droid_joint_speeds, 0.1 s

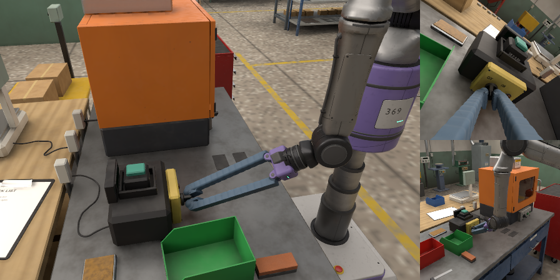R joints 48 66 113 63 -56 -37, 303 -765 56, -29 -79 -55, -87 -1 49, 9. Torso joints 350. Camera 975 -858 700, -82 17 -55, 20 98 0

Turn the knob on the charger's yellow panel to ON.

[0.23, -0.15, 0.31, -0.78, 0.13, 1.05, 1.00, 0.000]
